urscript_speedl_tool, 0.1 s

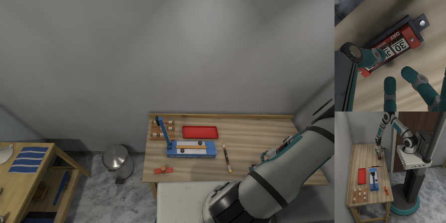R 606 927 332, 0 100 -1, 2 1 100, 32, tips 0 -23 146, 111 -36 131, 14 19 146, -15 20 147, -111 -36 131. Base. Camera 1004, 0 78 63, 100 0 0

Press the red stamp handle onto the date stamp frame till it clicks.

speedl(in_tool([0.208, 0.046, -0.048, -0.04, 0.09, 0.08]), a=5)
rq_move(181)
set_thumb([0.000, -0.015, 0.000])
set_index([0.011, 0.000, -0.007])
set_middle([0.008, 0.013, -0.001])
set_ring([-0.009, 0.014, 0.003])
set_little([0.000, 0.000, 0.000])
set_base([0.000, 0.000, 0.00])
